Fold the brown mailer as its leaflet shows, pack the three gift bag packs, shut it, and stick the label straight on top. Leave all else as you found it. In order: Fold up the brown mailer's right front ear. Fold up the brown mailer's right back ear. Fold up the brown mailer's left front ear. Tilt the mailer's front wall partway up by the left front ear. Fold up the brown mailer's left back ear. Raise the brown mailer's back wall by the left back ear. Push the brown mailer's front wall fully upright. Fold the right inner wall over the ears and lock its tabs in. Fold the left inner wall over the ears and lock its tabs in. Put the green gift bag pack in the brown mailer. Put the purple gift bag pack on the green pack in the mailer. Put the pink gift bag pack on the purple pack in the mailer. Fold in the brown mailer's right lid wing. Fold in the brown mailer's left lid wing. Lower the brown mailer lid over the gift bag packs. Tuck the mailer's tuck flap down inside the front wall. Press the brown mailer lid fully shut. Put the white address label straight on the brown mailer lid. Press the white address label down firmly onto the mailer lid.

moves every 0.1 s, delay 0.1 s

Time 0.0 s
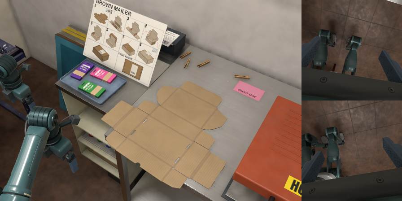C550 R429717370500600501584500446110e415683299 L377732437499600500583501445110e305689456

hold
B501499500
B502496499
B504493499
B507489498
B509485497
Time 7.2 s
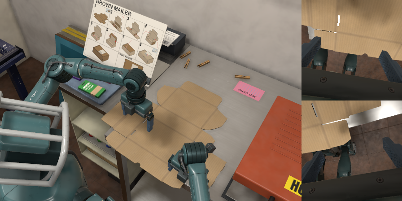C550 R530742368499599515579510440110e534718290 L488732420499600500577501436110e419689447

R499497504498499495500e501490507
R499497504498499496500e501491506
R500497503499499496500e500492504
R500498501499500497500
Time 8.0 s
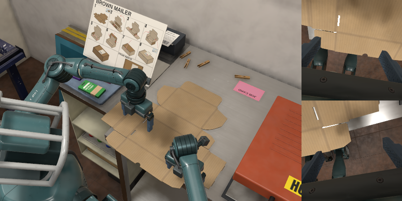C550 R530740370508599511581500441110e535712294 L488732420499600500577501436110e419689447

R502508502500500500460 L515538517500497500500
R503509503500500500460 L518546521500497500500
R503508502500500500460 L517545520500497500500
R502508501500500500460 L514546516
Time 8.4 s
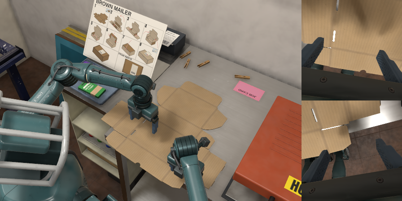C550 R531743371508599511581500441083e535713294 L494748426499600500579501438100e422696449

R502509502500500500462 L511545512500498499500e507521504
R503509502 L506534507
R503509502 L502518502
R502509501 L500507500
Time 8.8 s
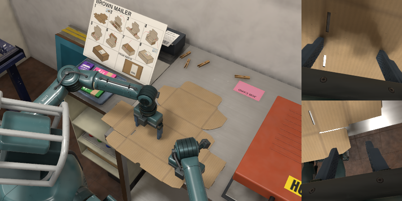C550 R532746371508599511581500441047e535714294 L497763431500600500580500440100e425705451

R502509502500499500500 L499507500
R503509503 L495507503
R503509503 L490507506
R502508503 L487507509499499500500
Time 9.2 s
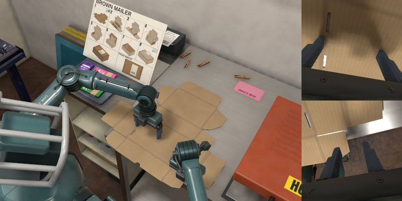C550 R533750372508599511581500442040e536716294 L497763431500600501580500440099e424705451

R502508503 L486507510
R503509503 L487507510499499500500
R503508502 L487507509
R501505501 L491507506
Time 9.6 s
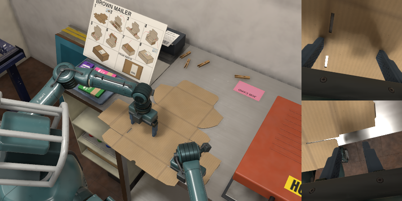C550 R534754373508599511581500441040e536717294 L492763434500600500581500441099e420705455

hold
R500500501
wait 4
R500500502
hold
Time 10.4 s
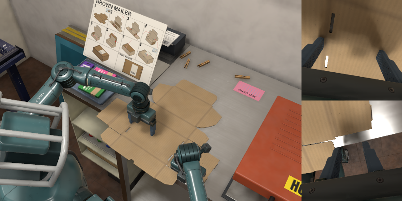C550 R534755373508599511581500441040e536717294 L491763435500600500581500441099e418705456

hold
hold
L498507504500499500500
L498507506
L499507507
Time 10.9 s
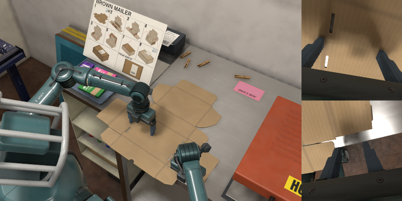C550 R534755373508599511581500441040e536717294 L491763435500600501581500442099e418705456

L500507508499499500500
R501500501 L500507508
L501507508500499500500
hold
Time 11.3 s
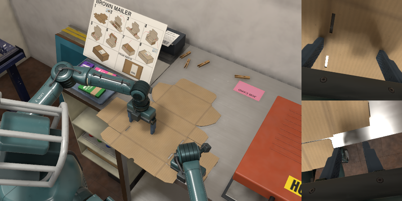C550 R534755373508599511581500441040e536717294 L491763437499600500582500442100e418705456

L500507504
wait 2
R498501503500501500500 L500511503
R496502504500502500500e500495502 L500515503
R498510503 L500516503
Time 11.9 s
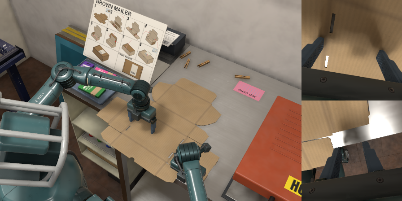C550 R533755374508599511581500441040e536717295 L491763438500600500582500443100e418705456

R500518502
R501520501
R501515501
R501508501
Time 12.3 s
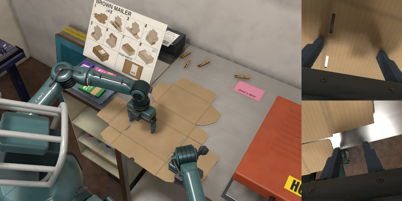C550 R532760374509599511580500440040e536717294 L491763438500600500582500443100e418706456

hold
R501501502
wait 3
R502502502
R503502502
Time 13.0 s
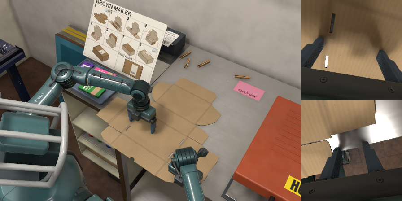C550 R532762374509599511580500440040e536718294 L491763438500600500582500443100e418706456

hold
R502502502
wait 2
R497502505
R492502508
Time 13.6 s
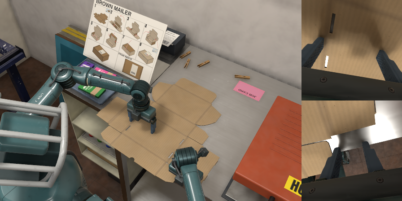C550 R533762374508599511580500440040e536718294 L491763438500600500582500443100e418706456

R493500507
R497497504
R497488505
R496480506
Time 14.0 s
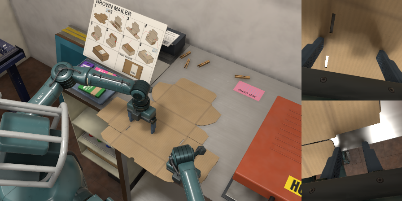C550 R531761375509599511580499440039e537717296 L491763438500600500582500443100e418706457

R492477509
R489478511
R486481514
R484485516e501484517
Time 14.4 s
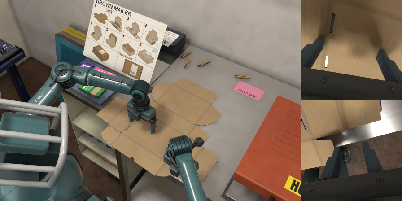C550 R527751378509599511580499440039e537713300 L491763438500600500582500443100e418706456

R481492517
R480500518
R481506517
R481510516
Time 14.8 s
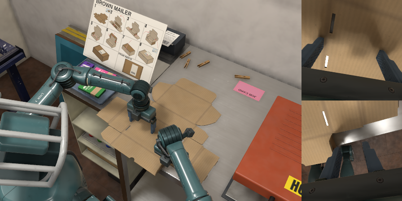C550 R519748385509599511580500440040e538708307 L491763438500600500582500443100e418706456

R482513516500500500500
R483515515
R486518513
R489520511
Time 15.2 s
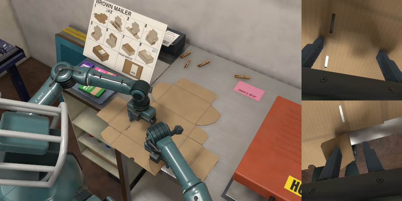C550 R511753390509599511580500440040e539706316 L491763438500600500582500443100e418705456

R493520508
R496516505e500501506
R499510503
R500504502
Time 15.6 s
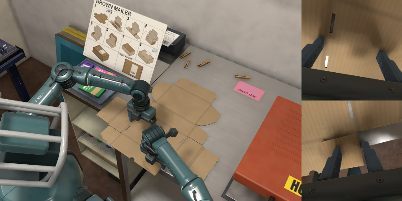C550 R508760393509599512580500440040e539707321 L491763438500600500582500443100e418706456

hold
hold
R509487495
R519472489
R531475490498500502500
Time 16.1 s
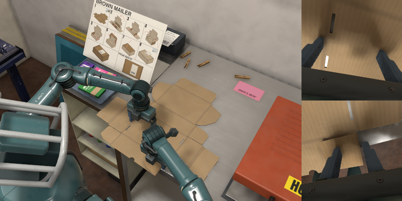C550 R509758392509599511580500440040e539707319 L491763438500600500582500443100e418706456

R539488495495500503500
R545498504493500505500
R546503513492500505500e502501514
R544506521e501498520
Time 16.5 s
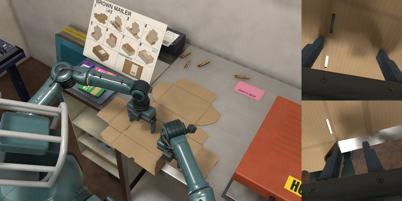C550 R524751389504600506580500440040e539708314 L491763438500600500582500443100e418706456

R541507526500500499500e501500521
R541508529503500497500e501502521
R541507530504500497500e500501522
R540507531504500497500
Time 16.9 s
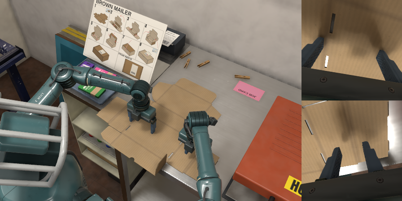C550 R542753399502600504580500440040e539708323 L491763438500600500582500443100e418705456

R540507531504500496500
R540507531504500496500
R538508529504500496500
R524513519
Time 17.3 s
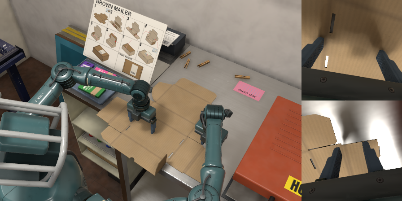C550 R559755411506599509580500440040e539710334 L491763438500600500582500443100e418706456

R509518509
R502518503
R501515502
R501509502
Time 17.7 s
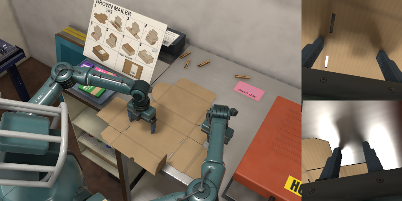C550 R565761416509599511580500440040e539713338 L491763438500600500582500443100e418706456

hold
hold
R498504504
R495504506
R492505508
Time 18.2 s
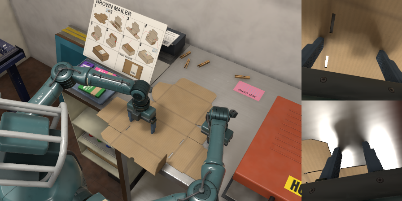C550 R564762416509599512580500440040e539713338 L491763438500600500582500443100e418706456

R492504508
R494503507
R498500505
R497491505
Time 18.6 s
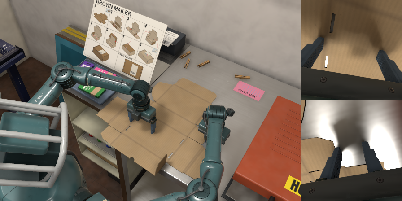C550 R562762417509599511580499440039e538713339 L491763438500600500582500443100e418706456

R495481507
R492476509
R488477512
R485480514
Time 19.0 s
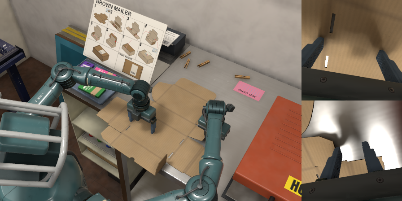C550 R561755418509599511580499440039e537710341 L491763438500600500582500443100e418706457

R482485516e494489512
R480493518e494492512
R478501519e494495512
R480507518
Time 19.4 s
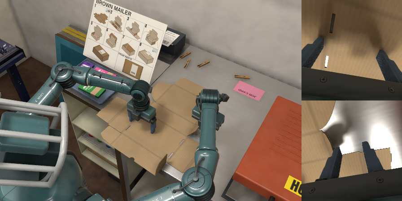C550 R554748424509599511580500440040e535706345 L491763438500600500582500443100e418705456

R481510517
R482514517
R483516516
R485519513
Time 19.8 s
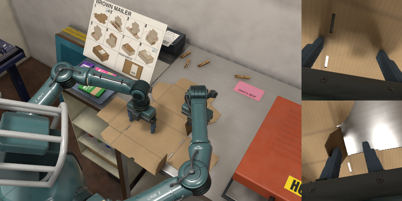C550 R545751430509599511580500440040e533706351 L491763438500600500582500443100e418706456

R489521511
R493520508
R496517505
R499511503
